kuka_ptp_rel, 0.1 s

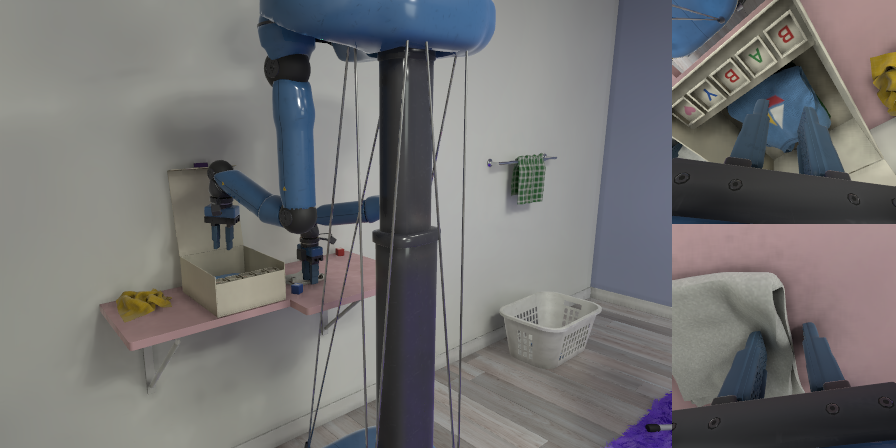R joints -32 1 81 0 -81 -58, 388 -31 18, 0 0 -100, -100 0 0, 36. L joints 15 -9 123 2 -109 -59, 388 287 196, 8 0 -100, 71 70 6, 30. Torso joints 824. Base. Camera -953 864 556, 78 -59 -21, -60 -80 -1

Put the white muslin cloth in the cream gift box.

R: PTP_REL {A1 0.01, A2 0.00, A3 -0.28, A4 0.00, A5 0.28, A6 -0.01}
